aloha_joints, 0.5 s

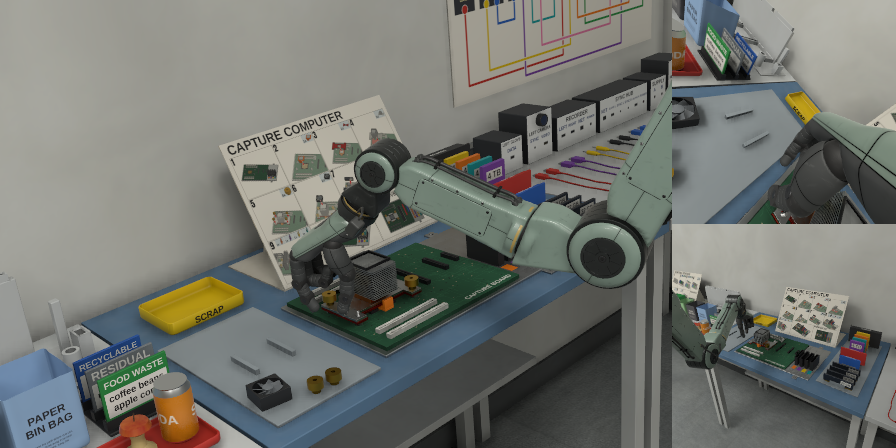R joints -23 21 92 0 -77 -2, 649 256 868, -2 -3 -100, 91 41 -3, 19, tips 19 30 148, 20 83 150, 8 53 89, -14 49 79. Torso joints 658. Base. Camera -389 1008 1493, 74 -56 -36, -63 -76 -11
[-0.395, 0.359, 1.607, 0.000, -1.347, -0.035, 0.17, 0.019, 0.030, 0.148, 0.020, 0.083, 0.150, 0.008, 0.053, 0.089, -0.014, 0.049, 0.079, 0.658, 0.000, 0.000, 0.000]

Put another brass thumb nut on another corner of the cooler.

[-0.619, 0.243, 1.772, -0.150, -1.397, 0.219, 0.17, 0.019, 0.029, 0.148, 0.019, 0.083, 0.150, 0.008, 0.052, 0.089, -0.014, 0.049, 0.080, 0.658, 0.000, 0.000, 0.000]
